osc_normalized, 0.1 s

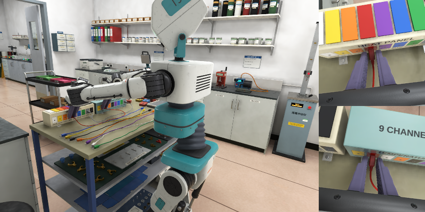R 700 -67 49, 52 0 -85, 0 -100 0, 20. L 699 193 49, 52 -1 -85, 0 -100 0, 20. Base. Camera -395 849 471, 53 -80 -28, -82 -56 4

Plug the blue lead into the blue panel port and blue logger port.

[-0.015, -0.003, 0.034, 0.000, 0.000, -0.049, 0.59, -0.013, 0.000, 0.038, 0.000, 0.000, 0.056, 0.69, 0.000, 0.000, 0.000]
